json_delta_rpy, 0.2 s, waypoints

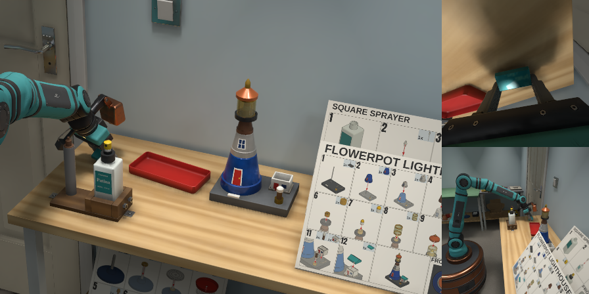R 789 274 23, 50 -5 -87, 9 100 0, 57. Camera -545 -969 1069, 73 47 -49, 56 -82 5

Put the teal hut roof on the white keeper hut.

{"arm": {"position": {"x": 4.8, "y": -12.7, "z": 31.6}, "rotation": {"roll": 0.0, "pitch": 0.0, "yaw": 0.2}, "grip": 0.43}}
